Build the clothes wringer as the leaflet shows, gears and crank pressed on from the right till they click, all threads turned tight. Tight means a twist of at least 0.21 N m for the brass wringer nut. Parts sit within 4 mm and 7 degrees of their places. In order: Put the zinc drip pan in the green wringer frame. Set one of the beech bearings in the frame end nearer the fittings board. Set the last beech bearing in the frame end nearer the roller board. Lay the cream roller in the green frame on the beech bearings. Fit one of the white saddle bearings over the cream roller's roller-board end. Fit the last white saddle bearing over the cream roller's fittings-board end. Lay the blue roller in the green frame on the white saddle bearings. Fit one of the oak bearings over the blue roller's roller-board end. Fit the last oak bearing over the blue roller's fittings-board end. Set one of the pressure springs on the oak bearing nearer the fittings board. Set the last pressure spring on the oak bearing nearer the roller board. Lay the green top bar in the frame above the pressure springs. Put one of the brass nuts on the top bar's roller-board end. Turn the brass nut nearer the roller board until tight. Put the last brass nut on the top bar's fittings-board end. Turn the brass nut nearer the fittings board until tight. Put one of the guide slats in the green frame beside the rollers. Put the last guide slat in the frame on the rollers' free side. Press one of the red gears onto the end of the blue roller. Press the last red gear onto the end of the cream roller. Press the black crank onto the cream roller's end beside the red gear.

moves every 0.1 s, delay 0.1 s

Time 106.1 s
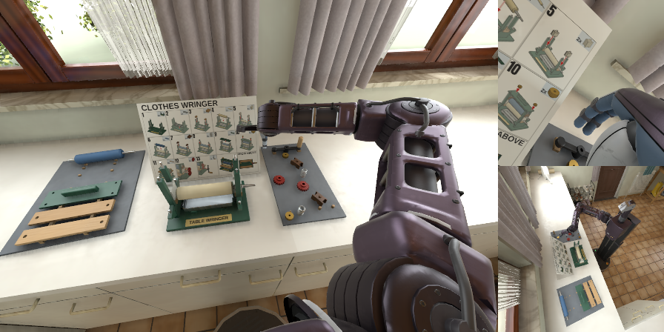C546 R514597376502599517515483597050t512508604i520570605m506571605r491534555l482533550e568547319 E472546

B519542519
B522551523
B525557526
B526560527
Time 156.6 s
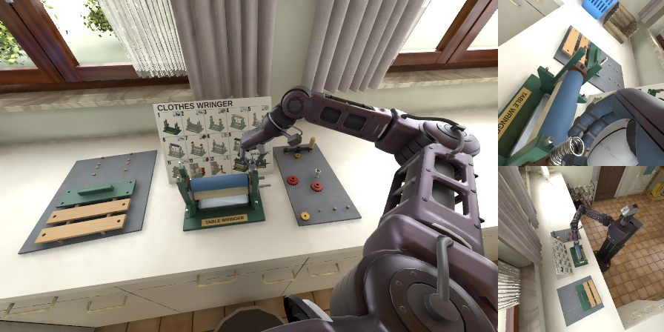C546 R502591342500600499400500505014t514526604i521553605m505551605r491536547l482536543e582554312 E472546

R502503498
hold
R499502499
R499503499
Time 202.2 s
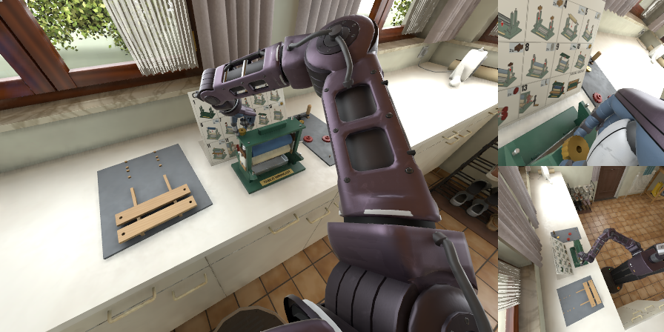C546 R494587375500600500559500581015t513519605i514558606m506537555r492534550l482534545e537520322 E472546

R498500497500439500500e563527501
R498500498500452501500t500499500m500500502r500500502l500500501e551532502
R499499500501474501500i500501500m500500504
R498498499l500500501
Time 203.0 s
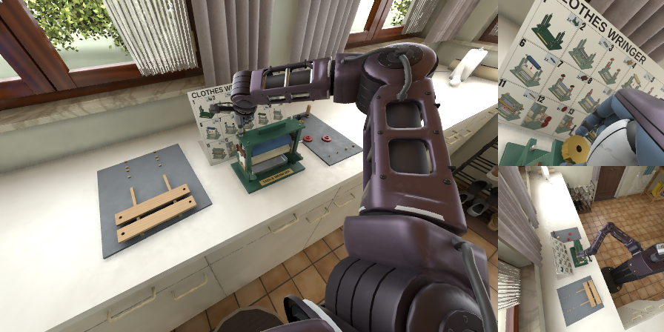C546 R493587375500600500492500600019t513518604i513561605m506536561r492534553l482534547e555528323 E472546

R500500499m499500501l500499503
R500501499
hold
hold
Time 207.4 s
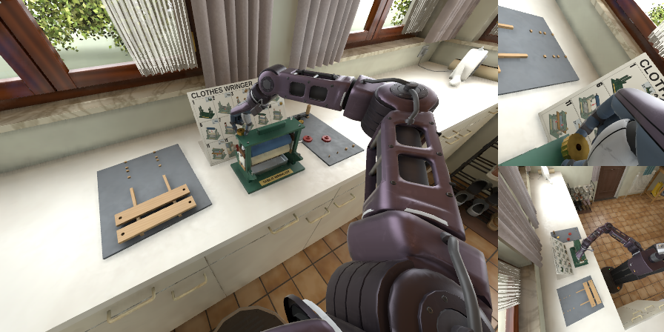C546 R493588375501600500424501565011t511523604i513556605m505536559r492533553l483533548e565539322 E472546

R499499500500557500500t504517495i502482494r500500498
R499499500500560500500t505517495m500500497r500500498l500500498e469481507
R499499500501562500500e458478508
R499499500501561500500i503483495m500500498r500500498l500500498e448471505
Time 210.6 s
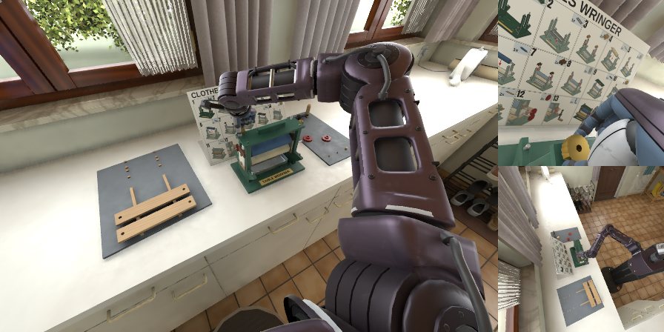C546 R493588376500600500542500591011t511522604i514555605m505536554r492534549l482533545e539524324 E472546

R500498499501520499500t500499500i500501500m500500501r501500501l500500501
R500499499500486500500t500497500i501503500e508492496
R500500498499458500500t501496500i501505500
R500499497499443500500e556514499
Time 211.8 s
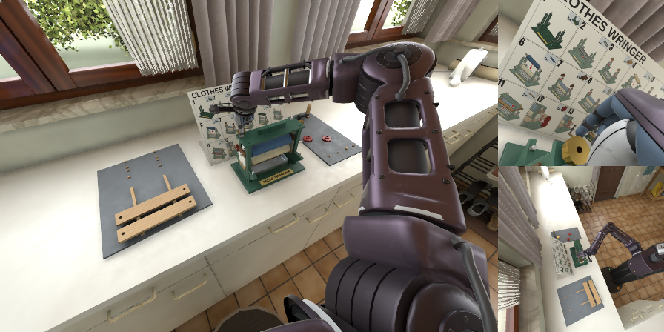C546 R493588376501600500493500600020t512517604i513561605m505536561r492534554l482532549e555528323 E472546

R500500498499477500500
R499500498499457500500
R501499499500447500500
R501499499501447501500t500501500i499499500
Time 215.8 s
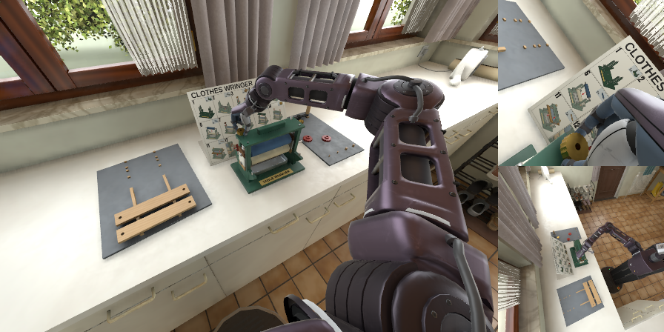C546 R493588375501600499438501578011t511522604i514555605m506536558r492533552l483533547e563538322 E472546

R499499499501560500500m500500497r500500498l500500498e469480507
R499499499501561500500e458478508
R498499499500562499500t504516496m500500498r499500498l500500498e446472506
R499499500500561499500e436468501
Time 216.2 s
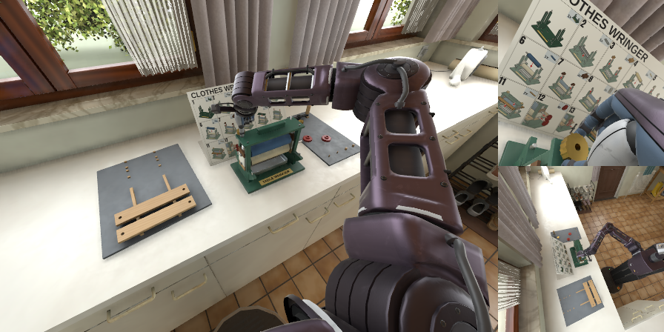C546 R493588376499600499512501599011t511522604i514555605m506536555r492533550l483533545e549529325 E472546

R499498500501553499500t503509498i500491498r500500499e440471497
R499498500502535499500t500501500i500499500m500500501r501500501l500500501e458481495
R499499500501506499500t500499500i500502500
R500499500500474499500t501497500i501504500r500500501
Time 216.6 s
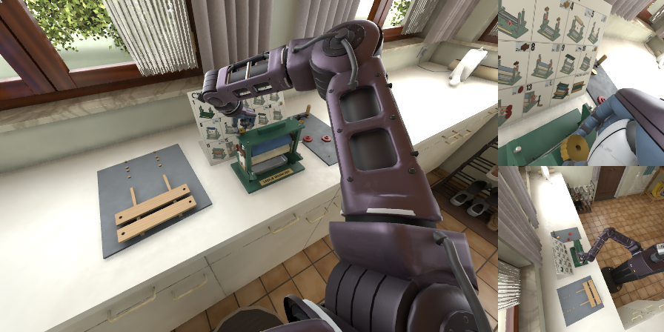C546 R494588376500600500565500576013t510520604i514556605m506536555r492533549l482533545e534521324 E472546

R500499499499451500500
R499499497500441500500i500502500e560521499
R499499497500438500500e562533499
R500499498501438500500t501499500r500500501
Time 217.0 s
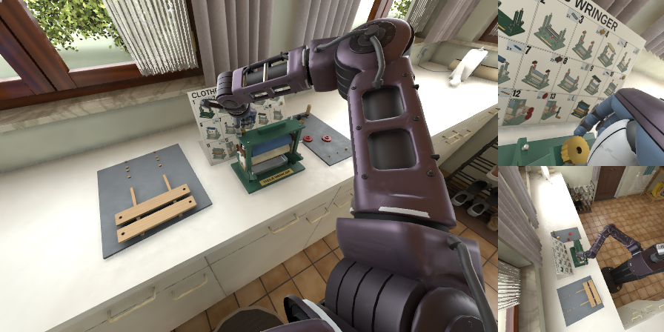C546 R493588376500600499509501600017t511518604i514559605m506536555r492533550l482533545e553527323 E472546

R500499499501441500500i499501500m500500504r500500503l500500502
R499499498501444500500i499502500m500500505l500500503
R499499498500447500500t501505500i499497500m499500506r499501505l500500504
R499499499500448501500e506528504
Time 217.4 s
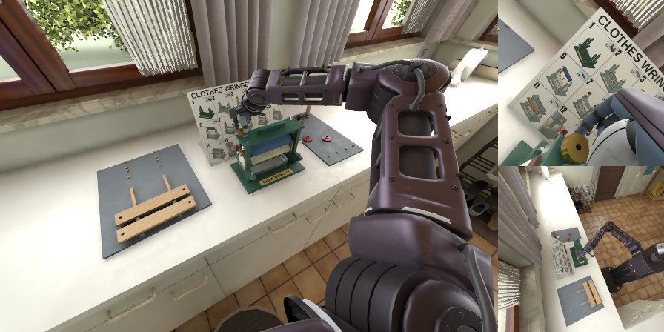C546 R493588375501600500436501577018t512517604i513560605m506536559r492533553l482533548e564536321 E472546

R499499499500448501500t501505500
R500500499500459501500t500499500i499496500
R499499498501475500500t500501500i500498500
R499499498501503500500t500508498i501492498m500501499r500500498l500500499
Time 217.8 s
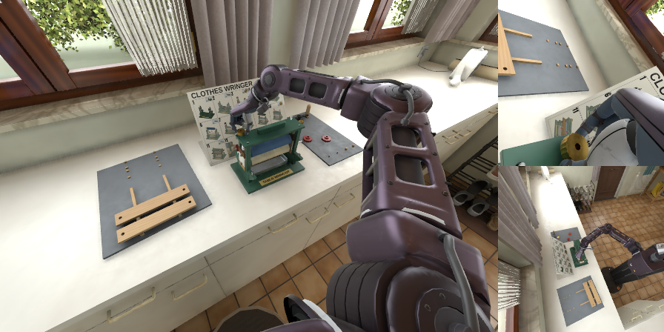C546 R493588375500600500404500527014t513520605i512557606m505536562r491534556l482533550e561544323 E472546

R499499498500530499500t501516496i502486496m500500498l501500498
R500499498500547500500t501519495i502484495m500500497r500500497
R499499498500552500500i502483495l501500498
R499499499501554501500t504518495m500500497r500500498l501500498
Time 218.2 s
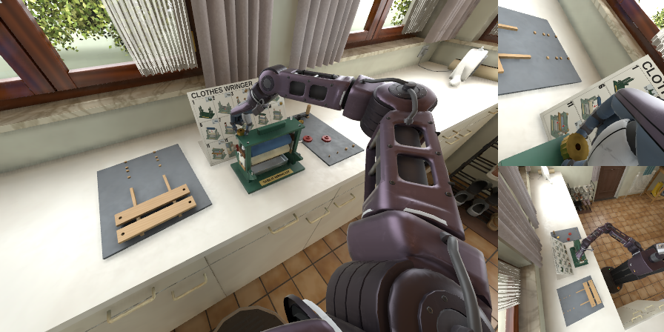C546 R493588375501600500421501562011t511523604i513556605m505536559r491534553l482533548e564539322 E472546

R499499499500557500500t504517495i503483494r500500498
R499499500501560500500m500500497r500500498l500500498
R499499500500562500500e461483509
R498499499501561500500m501500497r500500498l500500498e450473506
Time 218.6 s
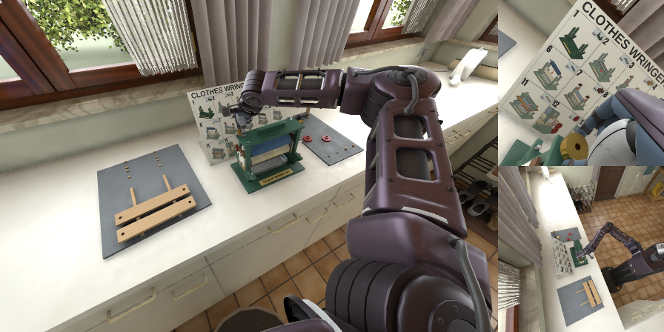C546 R493588375500600500486501599011t511522604i514555605m505536556r492534551l482533546e555534324 E472546

R499499500500561500500e439466502
R500499500500557499500t504513497i501489497m500500499e437469497
R500498500501541499500t502504499i500497499m499500501r500500501l500500501e452479496
R499498500501517499500t501499500i500502500
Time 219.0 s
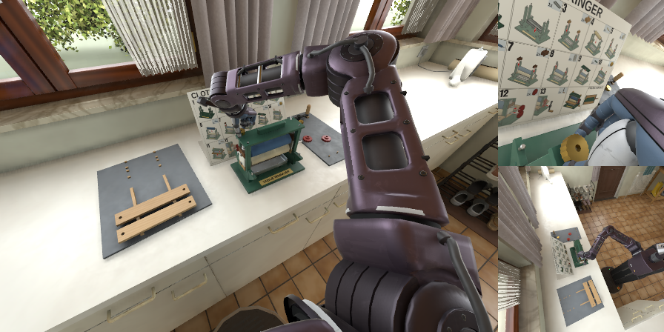C546 R493588376500600500559500581012t510521604i514555605m505536554r492533550l482533544e534522324 E472546

R500499500500483500500t501497500i500503500e511492496
R500500499499457500500t501496500i500504500
R499500497499442500500i500502500e557516499
R499499497500444500500i500501500e561533501
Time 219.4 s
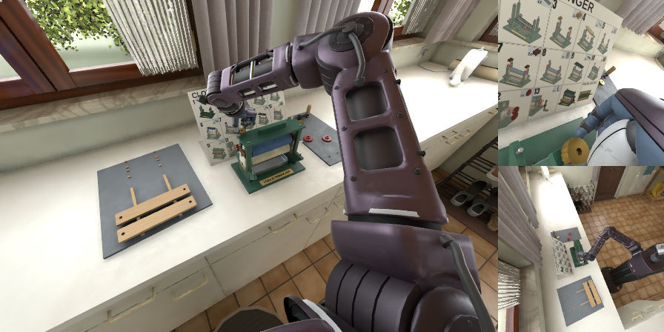C546 R493588376501600500535500594018t511517604i514559605m505536555r492533551l482533545e545522323 E472546

R500499498501464500500i500501500m500500502r500500501l500500501
R500499499501484500500t501500500i499502500m500500504r500500502l500500502
Rm500500505l500500503
Rm500500505r500500502
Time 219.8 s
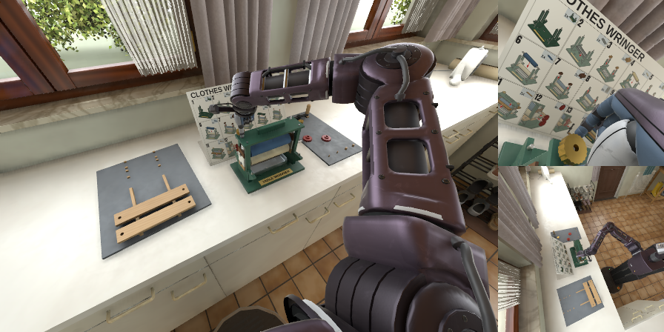C546 R493588376501600501493499600019t511517604i514560605m505536557r492533552l482533546e554529322 E472546

Rt501500500m501500502r500500502
Ri500501500m500500502l500500501
R500499499499495500500m500501501r500500502l501500501
R499499498499475500500
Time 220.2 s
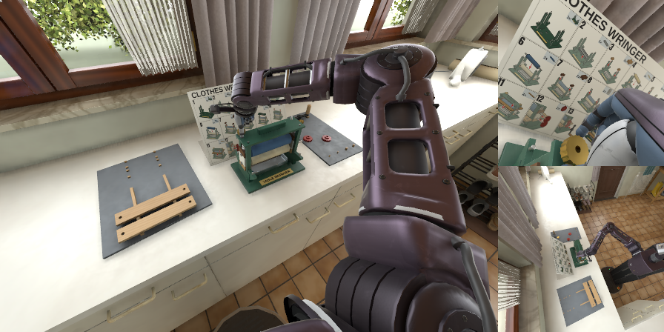C546 R493588376500600501492500600019t512517604i513561605m505536561r492533554l482533549e555529323 E472546

R499500498499456500500l500500501
R501500498500447500500l500500501
R501499498501447500500t501502500i500499500
R499498499501448501500t501505500i500491500
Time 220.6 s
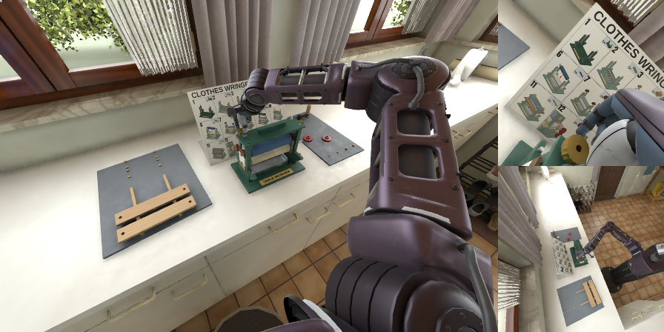C546 R493588375501600499441501580020t512517604i513562605m505537562r492533555l482533550e563535321 E472546

R498499499500448501500e499531507
R499500499500455501500t500504500i500496500
R500500498500470500500t499500500
R500499498501494500500t500507498i501493498r500501499l500500499
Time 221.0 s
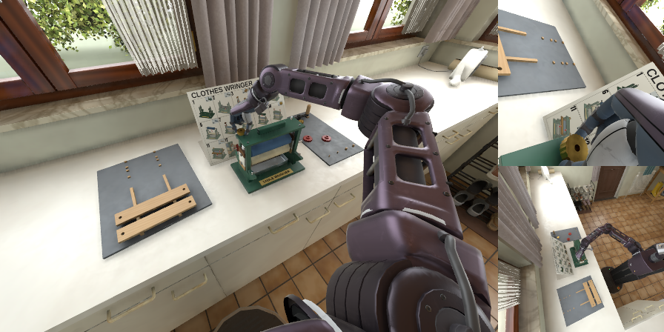C546 R493588375500600499405500530014t513520605i513557605m505537562r492533555l482533550e562544323 E472546

R499499498501522499500t500513496i502486496m500500497r500500498l500500498
R500499497500542500500t501513497i502487497r500500497l501500498
R499499497500551500500t501507499i501493499l501500498
R499499498501554500500t503509498i501490497m500500497r500500498l501500498
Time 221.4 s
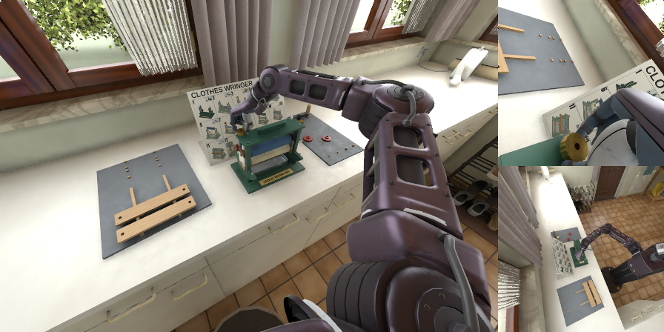C546 R493588375501600499418501558012t511522604i513556605m505537559r492534553l482533548e565540322 E472546

R499499499501555500500t503510498i501487496r500500498l500500498e487482502
R499499500501558500500t503512497i501486496m500500497r500500498l500500498
R499499500500561501500t504514496i502485495m500500497r500500498l500500498e465481508
R499500500500561500500t503517495i502484494r500500498e454476507
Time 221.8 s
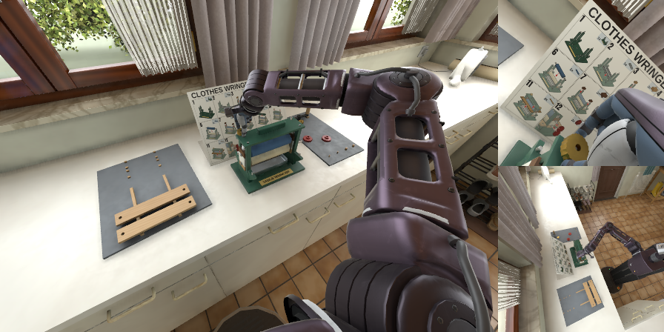C546 R493588375501600500479501598012t512522604i513555605m505537556r492533551l482533546e557534324 E472546

R500500500500562500500i502484495m500500498r500500498l500501498e442468503
R500499500500561499500t503515496i502487496e435468499
R500499500501546499500t501506499i501495499r500501500l501500500e447476496
R500499500501525499500t500499500i500501500m500500501r500500501l500499501
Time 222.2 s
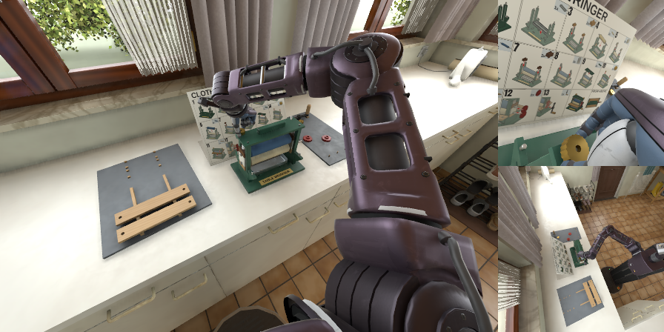C546 R493588376500600499556500583012t511521604i513554605m505537554r492533549l482534544e535523324 E472546

R500499500500492500500t501497500i500503500e502492496
R500500499499464500500t501497500i500504500
R499500497499445500500e553509498
R499500496500440500500e563530501
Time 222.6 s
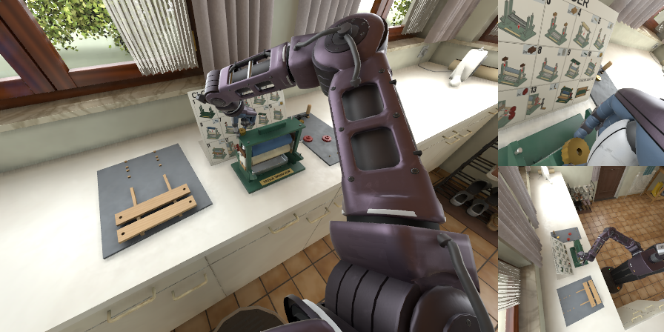C546 R494588376501600500541500591018t512517604i513558605m505537555r492533550l482533545e543522323 E472546

R499499498500438501500e561534498
R500499498500438500500t501500500i500502500m500500503r500500503l500500501
R499498498500441500500m500500505
R499498498501445501500m500500505l500501503
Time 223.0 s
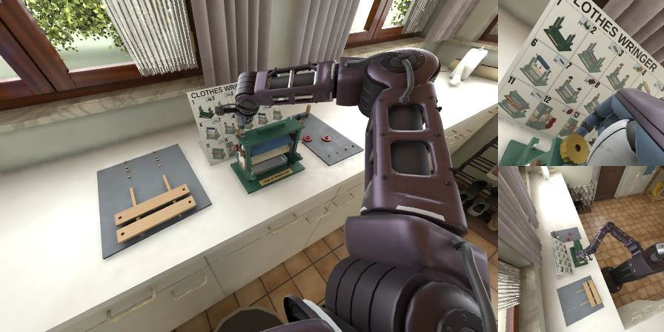C546 R493589375501600499461501592019t512517604i513560605m505537556r492533551l482533545e561533321 E472546

R498498499500447501500t500505500i499496500m500500505r499501504l500500504
R499499499500448501500t500505500i499496500e503530505
R499500499500451501500t500505500
R500500499500465501500t500499500i500496500
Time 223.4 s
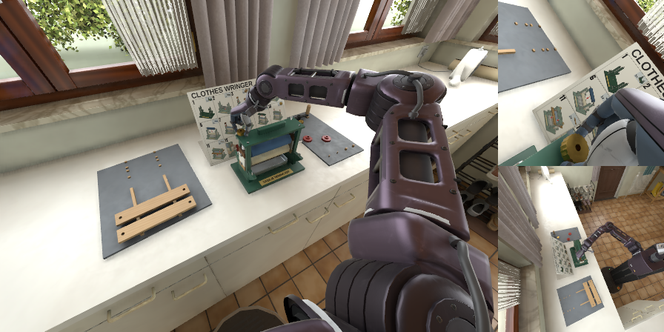C546 R493588375501600500411501546014t512520604i512558605m505537562r491534555l482533549e563542323 E472546

R499499499501485501500t500502500
R499499498501514500500t501510498i502490498m500500498r500500498l501500499
R500500497500537499500t501512497m500500497l501500498
R500499497500550500500t501510498i501494498r500500497
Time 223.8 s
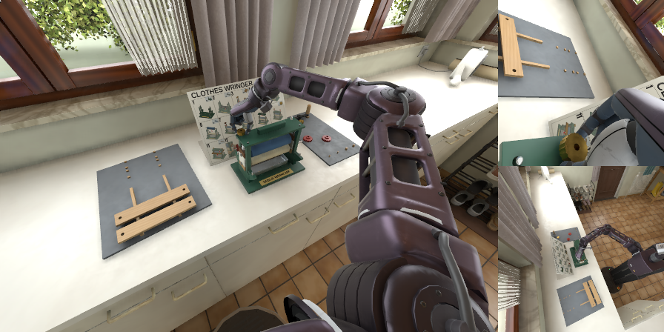C546 R493588375500600500408500538013t511521604i513556605m505537561r491534555l482533549e564542322 E472546

R499499498500553500500t503510497i501491497m500500497l501500498
R498499499501556500500t504511497i501488496r500500498l501500498
R498499499501558500500t505513497i502487496m500500497r500500498
R498498499501561500500t504515496i502486496r500500498l500500498e468482508
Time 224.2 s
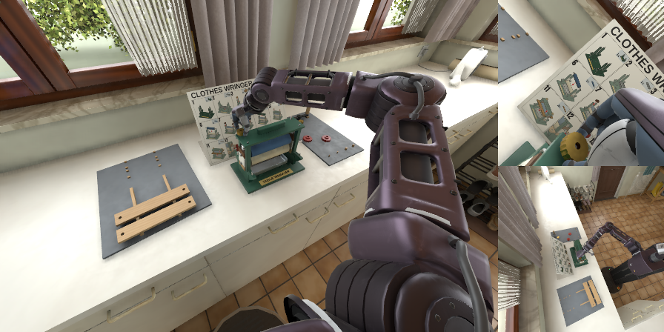C546 R493589375501600499455501589012t511522604i513556605m505537558r491534552l483533547e561536322 E472546

R498499500501562500500t505517495i503485495m500500497r500500498l500500498e456477508
R498499500501561499500i502485495r500500498e445470505
R498499500501562499500m500500498r500501498l500501498e435467500
R498498501501551499500t503509498i501493498r500500499l500500499e441471496
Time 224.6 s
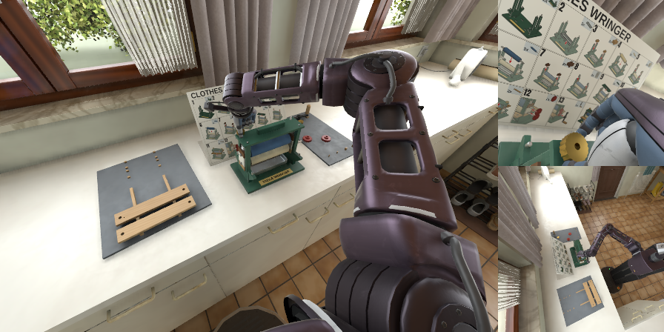C546 R493589376500600499524501597012t510522604i514555605m505537555r492534550l482533545e548529325 E472546

R498497501502532499500t500499500i501500500m500500501r500500501l500500501
R499498501501503500500t501498500i501502500e491490496
R500499501500471500500t501497500i500503500e522493496
R500500499500450500500e547504497
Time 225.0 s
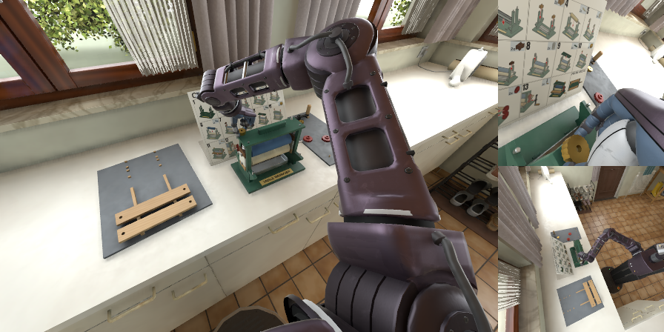C546 R494588376500600500560500580016t510519604i514557605m505537555r492534550l482533545e537521323 E472546

R500499497500441500500i500501500e562525500
R500499497500439500500e562535499
R500499499501439500500t501500500i500501500m500500503r500500502l500500501
R499499498501441500500i499502500m500500505r500500503l501499502
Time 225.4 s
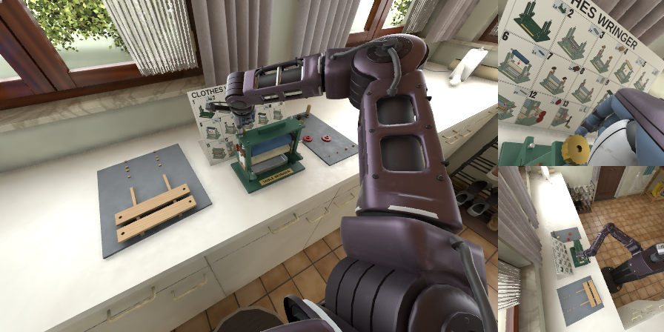C546 R493588376500600499487501599018t511517604i514559605m505537555r492534550l482533545e557530322 E472546

R499498498501444500500m500500505r500500503l501499502
R499498498501447501500t501505501i499497501m500500504r500500503l500500504
R499499499500448501500i500497501m500500503e506530504
R500500499500449500500t501505500i500496500r500500502
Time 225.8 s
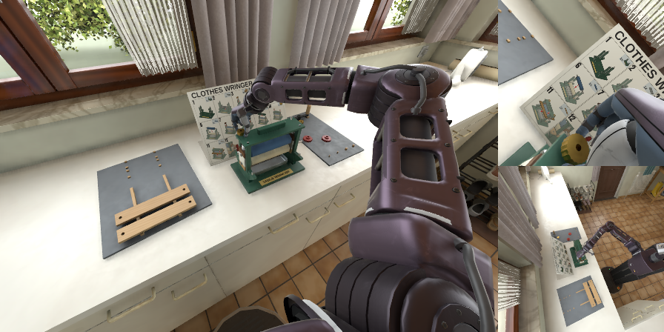C546 R493588375501600500429501570018t512518604i513560605m505536561r492534554l482532548e564536321 E472546

R500500499500460500500t500501500i500494500
R499499499500477501500t500507498i501492498
R499499498500506500500t501513496i502486496m500500497r500500498l500500498
R500500498501532499500t501515496i502487496l501500498
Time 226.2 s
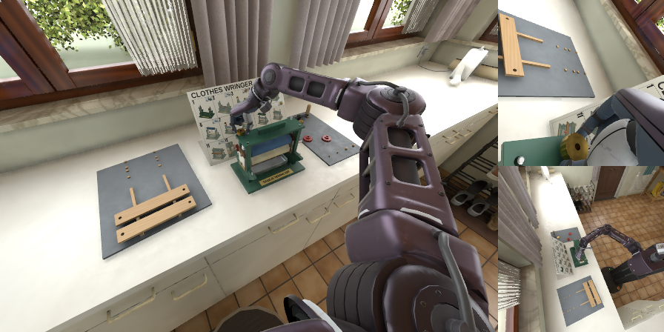C546 R493588375500600500403500525013t513521605i512557606m505536562r492534556l482533550e562544323 E472546

R500499498501548500500t501509498i501493498r500500497
R499499498501552501500t501509498i501492498m500500497l501501498
R499499499500554501500t502511497i502489497r500500498
R499499499500557500500t502513497i502487496m500500497r500500498l500500498
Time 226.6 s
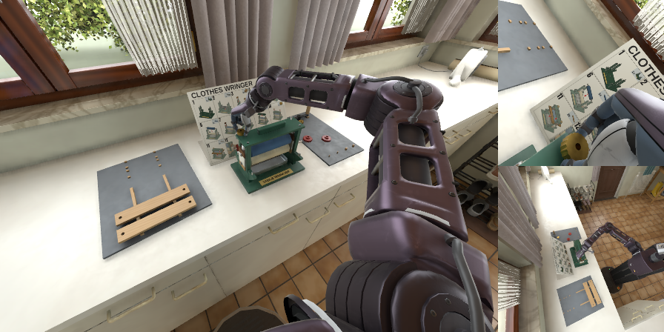C546 R493589375501600500435500576012t512522604i513557605m506537558r492534553l483533547e564538322 E472546

R499499500500560500500t503515496i502485496m500500497r500500498l500500498e471481507
R499499500501561500500t503517495i502484495r500500498e460478508
R499499500501562500500t503518495i502483495m500500498r500500498l500500498e448472506
R499499500500562499500m500500498r500500498e438468502
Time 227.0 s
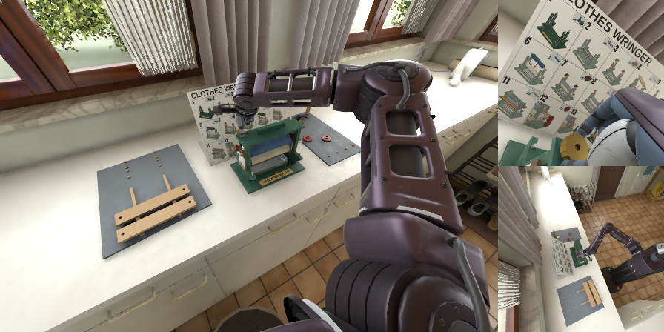C546 R493589376500600500508500600012t512522604i513555605m506537555r492534550l482534545e550530325 E472546

R499499500500555499500t502512497i501489497m500500499l500500499e438470497
R499498500500539499500t501503499i500498499m500500501r500500501l500500501e454480496
R499498500501514500500t501499500i500502500
R500499500500480500500t502497500i501504500e514493496
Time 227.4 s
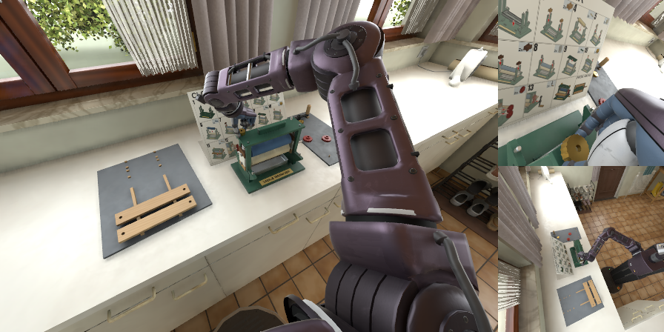C546 R494588376500600500565500576013t510520604i513556605m506537554r492533549l482533545e534522324 E472546

R500500499499455500500t502497500i501504500
R499500497499442500500i500503500e558518499
R499499497500445500500e560533501
R500499498501465500500m500500502r500500501l500500501
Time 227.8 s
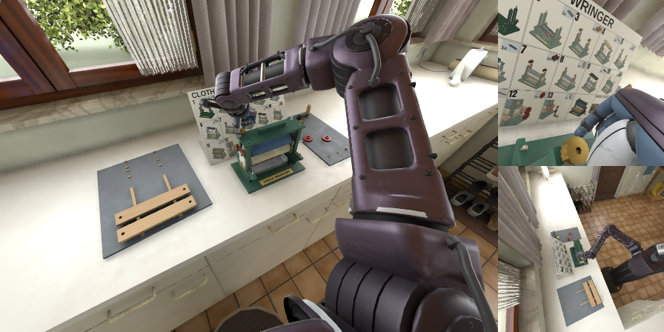C546 R493588376500600499523501597019t512517604i514560605m506537555r492533550l482533545e545523323 E472546

R500498499i500501500m500500504r500500502l500499502
Rm500500505
R497499498500500500500t501500500m500500504r500500502l501499502
Ri499501500m500500503r500500502
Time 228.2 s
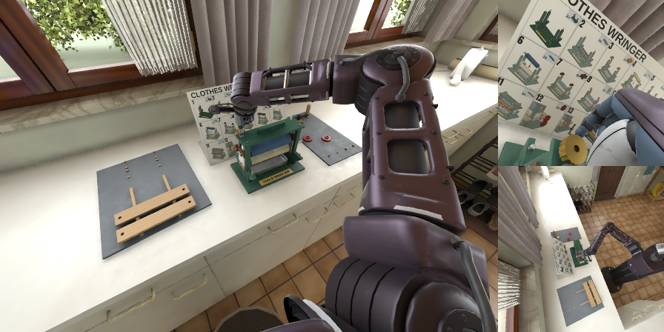C546 R493588376500600500493500600019t512517604i513561605m506536560r492533552l482533547e555529323 E472546

R501500499l500500501
R501500499500493500500r500500502l500500501
R499500498499473500500m500500501l500500501
R499500497499454500500l500500501
